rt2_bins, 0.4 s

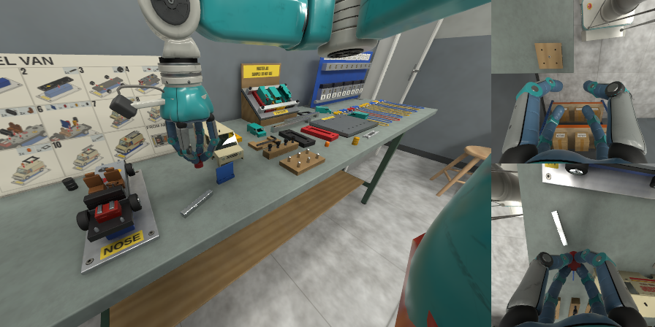R 420 -167 94, 0 0 -100, 73 -69 0, 11, tips 0 -10 122, 12 0 122, 0 14 123, -12 0 122. L 353 279 239, 0 0 -100, -78 -62 -1, 44, tips 0 29 123, 29 0 123, 0 -28 123, -29 0 123. Base. Head -41 32. Camera 145 -58 251, 64 -55 -53, -65 -76 0

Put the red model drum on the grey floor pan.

0 168 199 154 129 127 125 254 128 128 128 128 128 128 128 128 128 128 128 128 128 128 128 128 128 128 166 128 128 128 128 128 128 128 128 128 128 128 128 128 128 128 128 128
